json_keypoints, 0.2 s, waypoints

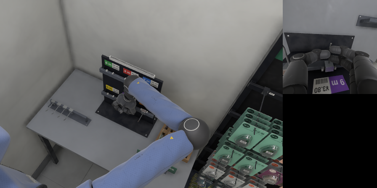R 770 -117 149, 7 20 -98, -2 98 20, 0, tips 0 -10 158, 15 9 160, -15 9 160. Base. Camera 31 -493 1533, 53 20 -82, 45 -89 8
{"arm": {"points": [762.2, -140.7, 266.1, 770.5, -126.6, 146.8, 770.0, -107.0, 150.8], "thumb": [0.0, -10.4, 158.1], "index": [15.2, 8.8, 159.5], "middle": [-15.2, 8.5, 159.8]}, "base": [0.0, 0.0, 0.000]}

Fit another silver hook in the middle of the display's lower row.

{"arm": {"points": [763.3, -141.2, 259.2, 771.6, -128.7, 139.6, 771.1, -106.3, 144.1], "thumb": [0.0, -14.4, 159.1], "index": [15.2, 11.8, 160.5], "middle": [-15.2, 12.5, 160.8]}, "base": [0.1, 0.0, 0.000]}
